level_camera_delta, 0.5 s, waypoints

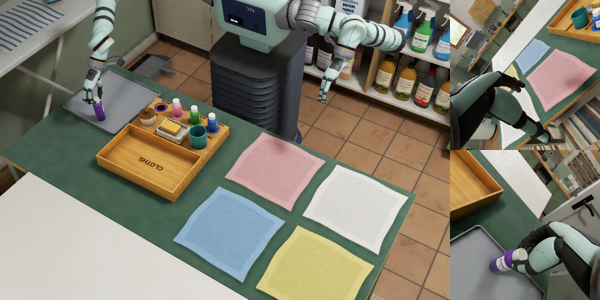R -482 1230 1362, 0 100 0, -52 0 -86, 21, tips 13 22 105, 18 55 106, 3 55 105. L 314 1097 1245, 0 100 0, 53 0 85, 81, tips 13 10 103, 18 -89 104, 3 -89 105. Base. Camera 1333, -1 74 67, 100 2 0

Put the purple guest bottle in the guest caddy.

R500500500500500500482t501512497i499491498m500495499 L500500500 B500500500
